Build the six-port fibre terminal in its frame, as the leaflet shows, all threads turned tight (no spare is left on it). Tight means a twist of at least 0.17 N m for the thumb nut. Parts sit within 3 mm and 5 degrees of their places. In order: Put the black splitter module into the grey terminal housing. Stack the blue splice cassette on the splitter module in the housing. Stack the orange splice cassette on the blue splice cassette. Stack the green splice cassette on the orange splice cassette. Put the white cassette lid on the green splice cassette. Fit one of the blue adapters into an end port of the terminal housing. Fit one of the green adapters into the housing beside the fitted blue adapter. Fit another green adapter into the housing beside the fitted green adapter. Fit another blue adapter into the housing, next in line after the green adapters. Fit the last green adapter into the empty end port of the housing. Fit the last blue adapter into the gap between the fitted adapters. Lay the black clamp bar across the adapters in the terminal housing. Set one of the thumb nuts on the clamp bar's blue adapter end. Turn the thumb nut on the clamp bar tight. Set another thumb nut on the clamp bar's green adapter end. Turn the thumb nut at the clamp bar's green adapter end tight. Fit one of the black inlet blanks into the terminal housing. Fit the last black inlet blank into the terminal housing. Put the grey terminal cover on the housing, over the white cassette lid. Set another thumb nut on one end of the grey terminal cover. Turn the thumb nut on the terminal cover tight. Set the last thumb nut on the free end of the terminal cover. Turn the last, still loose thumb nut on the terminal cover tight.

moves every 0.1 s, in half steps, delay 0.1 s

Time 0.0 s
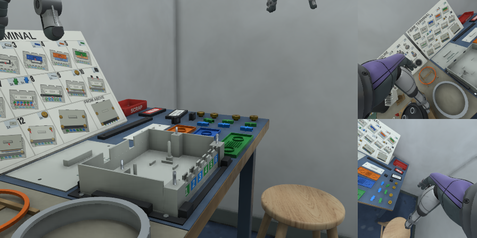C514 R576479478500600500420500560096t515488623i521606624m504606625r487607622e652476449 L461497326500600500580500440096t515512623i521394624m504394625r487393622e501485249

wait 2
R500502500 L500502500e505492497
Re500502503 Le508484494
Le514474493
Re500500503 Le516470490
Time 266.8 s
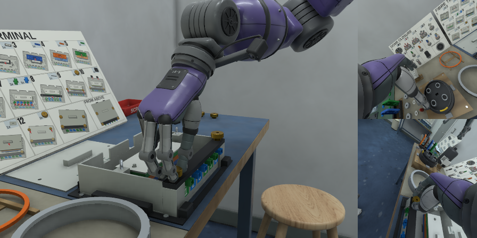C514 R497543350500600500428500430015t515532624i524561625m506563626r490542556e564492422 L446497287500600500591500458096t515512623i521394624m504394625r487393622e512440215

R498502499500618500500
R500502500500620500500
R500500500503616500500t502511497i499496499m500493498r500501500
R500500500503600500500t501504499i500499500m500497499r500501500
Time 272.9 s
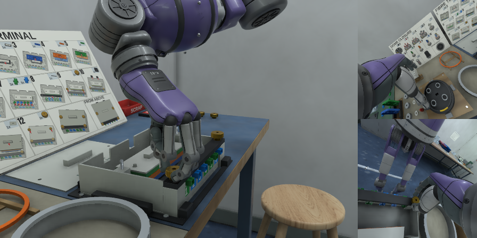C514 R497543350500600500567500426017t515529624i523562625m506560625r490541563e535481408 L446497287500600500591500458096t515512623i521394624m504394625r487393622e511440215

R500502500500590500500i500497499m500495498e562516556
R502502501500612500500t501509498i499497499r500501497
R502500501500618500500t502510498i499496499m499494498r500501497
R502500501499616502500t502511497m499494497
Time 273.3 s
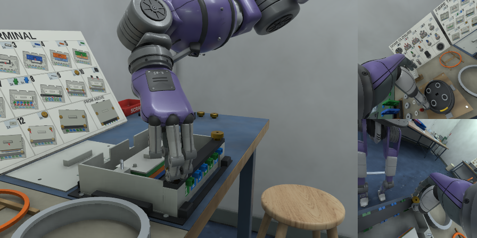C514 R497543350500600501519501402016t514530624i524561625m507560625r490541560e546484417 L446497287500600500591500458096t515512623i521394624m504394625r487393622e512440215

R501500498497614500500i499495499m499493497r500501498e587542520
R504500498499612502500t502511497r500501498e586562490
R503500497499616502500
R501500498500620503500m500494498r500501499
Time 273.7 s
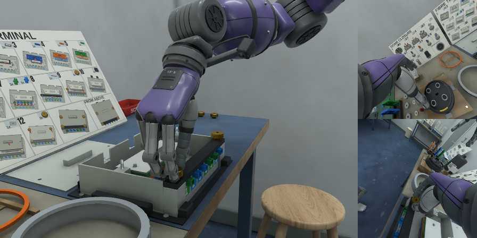C514 R497543350501600500443501418015t514530624i523561625m506560625r490542557e563492422 L446497287500600500591500458096t515512623i521394624m504394625r487393622e511440215

R501500498500618500500
R500500497502620501500
R500500497502620501500
R500500497502608501500t501506499i500498500m500497499
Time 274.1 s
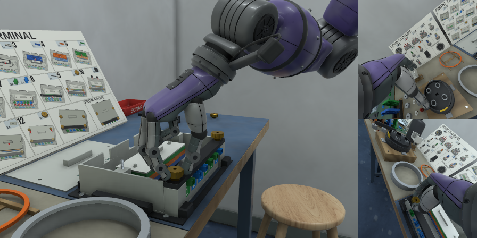C514 R497543351501600499401501487015t514530624i523561625m506559625r490543556e574507407 L446497287500600500591500458096t515512623i521394624m504394625r487393622e511440215

R501500498503584500500t500501500i500501500m500501500
R501500498503544500500t500499500m500501500
R501500498503500500500t501499500i500502500m500502500e494498501
R500502500500456500500t501498500i500502500m500502500e500484554
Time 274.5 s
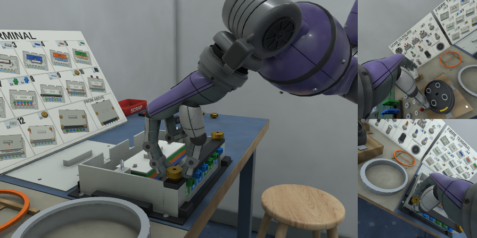C514 R497543350500600499410500543018t513529624i524562625m506562626r490543556e575514388 L446497287500600500591500458096t515512623i521394624m504394625r487393622e511440215

R500502500500416500500t501497500i500503500m500502500
R500502500500390500500t500497500i500504500m500504500
R500500500500380500500t500499500m500505500r500498504
R500498500498382499500i500502500r500499505
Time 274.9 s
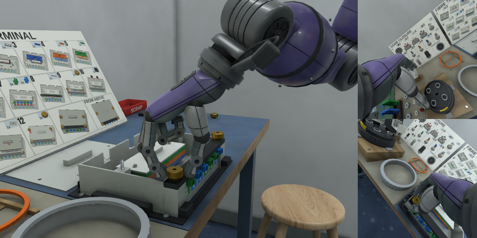C514 R497543350500600501400500495024t514526624i524566625m506564626r490543556e574509404 L446497287500600500591500458096t515512623i521394624m504394625r487393622e511440215

R499498502498382499500t501500500i500501500r500499505
R499498502497382500500r500499505
R497498503497384500500r500499505
R497498503498382499500r500499504
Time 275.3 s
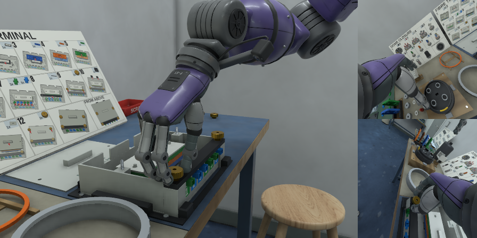C514 R497543350500600501436501423027t515526624i524568625m506568626r490541562e565494421 L446497287500600500591500458096t515512623i521394624m504394625r487393622e511440215

R497498500498382499500
R500498497497380497500t500505500i500495500m500494499
R500498497497380497500
R500496497498392499500t500505500i500495500m500494500
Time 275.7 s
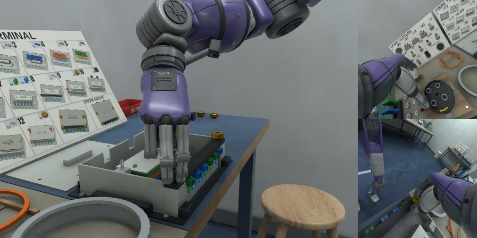C514 R497543351499600501513501401025t515527624i524566625m506567626r490540566e548485418 L446497287500600500591500458096t515512623i521394624m504394625r487393622e511440215

R500496497500414500500t500504500i500495500m500495500
R500498500501448498500t500501500i500498500m501500500
R500500500501476498500t500506498i499497499m500499499r500500498
Rt500511497i499495498m500497498r500500497
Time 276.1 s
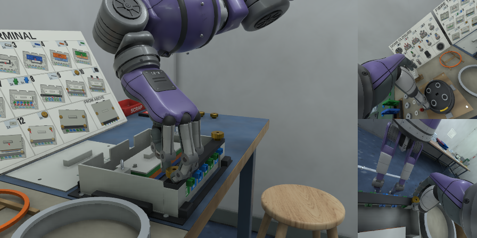C514 R497543350500600500567500426017t515530625i524563626m506561626r490540566e536482408 L446497287500600500591500458096t515512623i521394624m504394625r487393622e511440215

Rt501512496i499494497m500495497
R500498500500500500500t501513497i499492498m500494498r500500497
R500498500500508500500t502521493i498489497m500490496r500500497
R500500500500524500500t503531486i497483494m499485493
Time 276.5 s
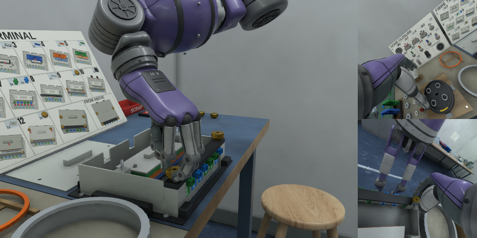C514 R497543350500600500569500427015t515532624i524562625m506561625r490540562e535482407 L446497287500600500591500458096t515512623i521394624m504394625r487393622e511440215

R500500500500546500500t504532485i497482493m499484492r500501497
R501500498500568500500t504533485i497481493e547512546
R501500498500584500500m500484493r500501497
R501500498499588502500
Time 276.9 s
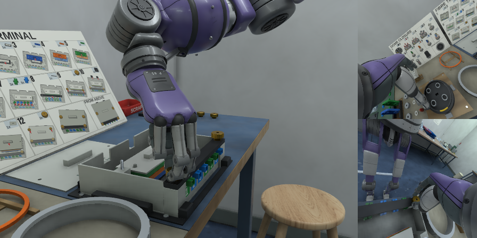C514 R497543351500600500538500408012t515533624i525561625m505560624r490541559e541483413 L446497287500600500591500458096t515512623i521394624m504394625r487393622e512440215

R500500500499588502500
R500500500500590500500i496483493r500501499
R500500500500590500500
R500500500500588500500
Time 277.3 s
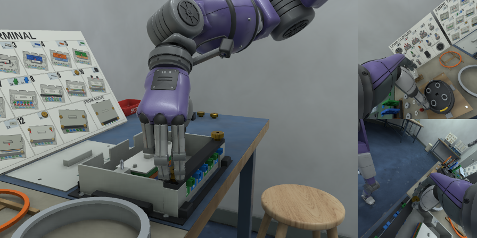C514 R497543350500600501476501403012t515533624i525560625m506560625r490542557e554487422 L446497287500600500591500458096t515512623i521394624m504394625r487393622e512440215

R500500500497586500500
R500500500499586502500
R501500498500588500500
R500500497500588500500
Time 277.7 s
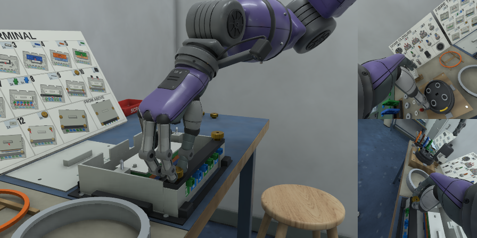C514 R497543351500600500425500434012t515533624i525560625m506560625r490543556e565493422 L446497287500600500591500458096t515512623i521394624m504394625r487393622e512440215

R498500499500588500500
R498500499501590498500
R498500499501590498500
R500500497503590500500
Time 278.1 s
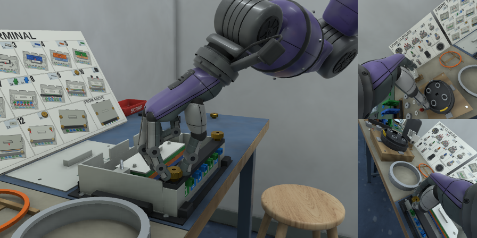C514 R497543350500600499400500490013t515533624i525560625m506560625r490543556e573505410 L446497287500600500591500458096t515512623i521394624m504394625r487393622e511440215

R501500498503582500500e497536412
R501500498501568498500
R501500498501550498500
R501500498501524498500t506533485m499484492r500501499
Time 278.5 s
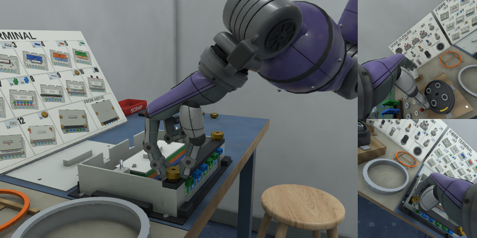C514 R497543350499600499409500543013t515533624i525560625m506560625r490543556e573513393 L446497287500600500591500458096t515512623i521394624m504394625r487393622e511440215

hold
hold
Rt502518494i498491497m500492496
R500500500500496500500t499500500i500499500m501500500r500499501
